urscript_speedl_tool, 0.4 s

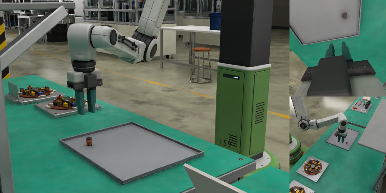R -185 321 1092, 0 100 1, -79 0 -61, 26. Base. Camera 411, 0 25 97, 100 1 0

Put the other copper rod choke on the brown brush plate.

speedl(in_tool([0.164, 0.076, 0.061, 0.00, 0.00, 0.00]), a=5)
rq_move(184)
set_base([0.000, 0.000, 0.000])
